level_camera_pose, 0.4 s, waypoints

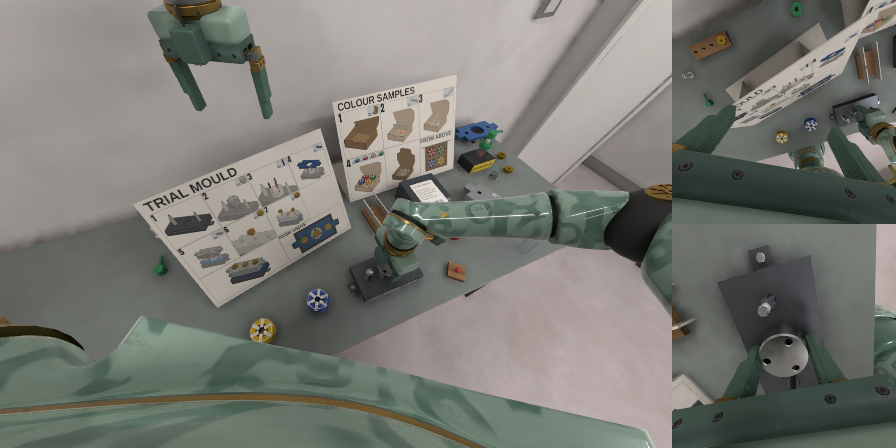R 133 562 244, 0 100 0, 35 0 -94, 52. L -172 211 379, 0 100 0, 98 0 -19, 110. Base. Camera 611, 0 83 56, 100 0 0
R533641311500600500535500406052 L457553345500600500598500481110 B500500500

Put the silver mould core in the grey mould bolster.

R533641311500600500536500407063 B500501500
